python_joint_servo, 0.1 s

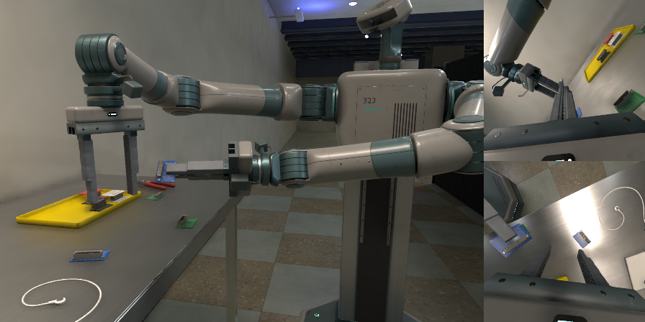R joints 94 54 -81 62 86 -102 125, 682 -552 106, -2 1 -100, 89 -45 -2, 68. L joints 80 -13 -99 75 -33 -21 -117, 595 -469 136, 33 -94 -1, -58 -20 -79, 1. Torso joints 614. Camera 1214 -126 274, -94 -29 -17, -29 96 0
right.servo_j([1.633, 0.936, -1.406, 1.084, 1.508, -1.788, 2.187])
right.gripper.move(0.068)
left.servo_j([1.389, -0.234, -1.734, 1.307, -0.569, -0.367, -2.035])
left.gripper.move(0.001)
torso.move(0.614)

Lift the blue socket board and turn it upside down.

right.servo_j([1.581, 0.841, -1.393, 0.890, 1.453, -1.717, 2.588])
left.servo_j([1.260, -0.223, -1.576, 1.304, -0.398, -0.298, -1.814])
torso.move(0.615)
